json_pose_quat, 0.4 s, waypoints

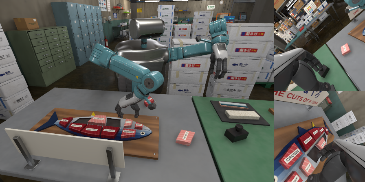R 553 -222 82, -21 9 -97, -39 -92 0, 52, tips 15 14 125, 21 81 126, 4 81 126. L 575 202 242, 1 0 -100, -94 34 -1, 45, tips 15 -16 124, 21 -77 126, 4 -77 126. Base. Camera 1062 -334 492, -84 25 -48, 30 95 -2
{"right": {"position": [0.553, -0.222, 0.082], "rotation": [0.022, -0.973, 0.199, 0.111], "gripper": 0.052, "thumb": [0.015, 0.014, 0.125], "index": [0.021, 0.081, 0.126], "middle": [0.004, 0.081, 0.126]}, "left": {"position": [0.575, 0.202, 0.242], "rotation": [0.003, -0.573, 0.820, -0.001], "gripper": 0.045, "thumb": [0.015, -0.016, 0.124], "index": [0.021, -0.077, 0.126], "middle": [0.004, -0.077, 0.126]}, "base": [0.000, 0.000, 0.000]}

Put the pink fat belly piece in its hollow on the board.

{"right": {"position": [0.580, -0.181, 0.087], "rotation": [-0.004, -0.995, -0.039, 0.092], "gripper": 0.077, "thumb": [0.015, 0.001, 0.125], "index": [0.021, 0.093, 0.126], "middle": [0.005, 0.093, 0.126]}}
